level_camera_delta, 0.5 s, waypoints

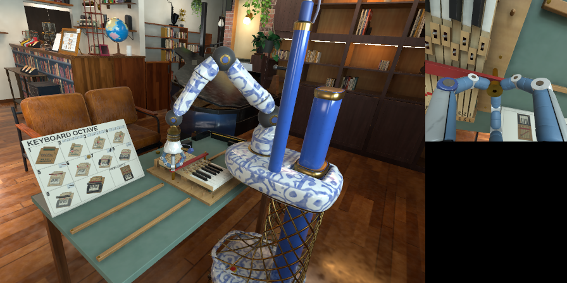R -147 571 1011, -1 100 0, -79 0 -61, 20, tips 0 -20 132, 14 8 132, -15 8 133. Base. Camera 650, 3 38 92, 100 -8 0

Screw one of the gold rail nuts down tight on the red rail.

R501499501500633500485t500509495i491492493m510492492 B500500500
